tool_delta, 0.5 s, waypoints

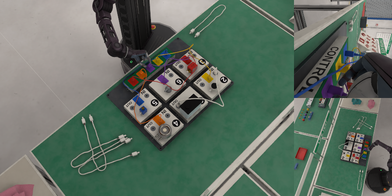R -74 1422 898, 54 66 -52, 73 -6 68, 9, tips 12 25 104, 13 55 105, 6 38 52, -8 36 47, -18 35 43. Base. Camera 1486, -5 90 44, 100 5 0

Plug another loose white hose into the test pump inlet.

R459503411519501512504t501497500i500501500m500500507r500498506l500499504 B500500500
